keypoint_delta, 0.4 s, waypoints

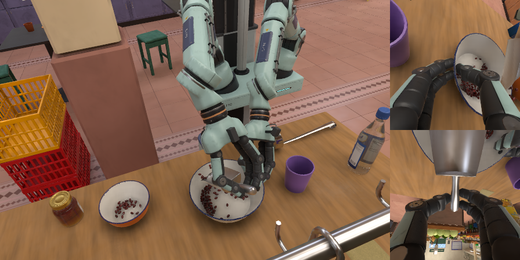R 78 507 388, 33 83 -46, 81 -1 58, 14, tips 0 -19 176, 15 16 177, -15 19 178. L 132 627 509, -16 70 -69, -81 -50 -32, 0, tips 0 11 176, 15 -8 177, -15 -9 177. Camera 683, -5 64 77, 100 9 0

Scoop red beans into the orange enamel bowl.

R535542492498514527474516512t500527488i500475487m500476489 L500500499496498498503503501t500472484i500521489m500521490
